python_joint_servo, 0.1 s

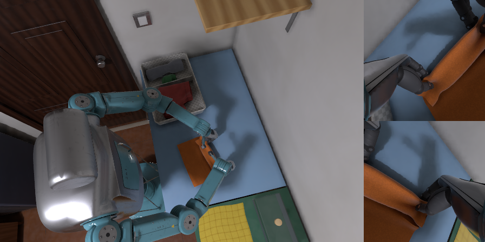R joints 57 12 -66 54 42 -68 41, 545 -111 823, -37 1 -93, 93 0 -37, 6, tips 15 29 125, 21 49 125, 4 51 125. L joints 64 10 -85 57 52 -65 54, 523 68 823, -38 0 -93, -93 0 38, 5, tips 18 -30 125, 23 -51 125, 7 -50 126. Torso joints 383. Base. Camera 363 -256 2044, 5 37 -93, 95 -32 -7
right.servo_j([0.994, 0.202, -1.150, 0.941, 0.738, -1.186, 0.711])
right.gripper.move(0.006)
right.move_thumb(0.015, 0.029, 0.125)
right.move_index(0.021, 0.049, 0.125)
right.move_middle(0.004, 0.051, 0.125)
left.servo_j([1.114, 0.177, -1.477, 0.998, 0.909, -1.131, 0.936])
left.gripper.move(0.005)
left.move_thumb(0.018, -0.030, 0.125)
left.move_index(0.023, -0.051, 0.125)
left.move_middle(0.007, -0.050, 0.126)
torso.move(0.383)
base.move(0.000, 0.000, 0.000)

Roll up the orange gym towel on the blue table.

right.servo_j([0.979, 0.228, -1.157, 1.003, 0.698, -1.170, 0.754])
right.gripper.move(0.000)
right.move_thumb(0.018, 0.060, 0.113)
right.move_index(0.018, 0.029, 0.116)
right.move_middle(0.005, 0.042, 0.120)
left.servo_j([1.110, 0.201, -1.489, 1.055, 0.859, -1.118, 0.990])
left.gripper.move(0.000)
left.move_thumb(0.018, -0.060, 0.113)
left.move_index(0.019, -0.034, 0.117)
left.move_middle(0.005, -0.039, 0.120)
